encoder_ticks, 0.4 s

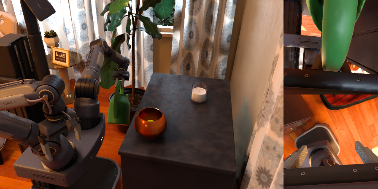R joints -29 -28 -14 110 -26 103 38, 219 -309 887, 0 0 -100, -42 -91 0, 110. L joints 101 52 28 63 -3 114 22, 115 542 612, 12 -92 -37, 99 12 0, 26. Torso joints 237. Camera 633 -862 1494, -21 82 -54, 97 24 -1
1717,1730,1890,3296,1749,3215,2475,110,3194,2639,2362,2769,2013,3344,2295,26,237

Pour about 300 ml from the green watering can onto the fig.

1717,1729,1890,3297,1749,3214,2474,110,3193,2642,2362,2764,2015,3355,2296,0,237
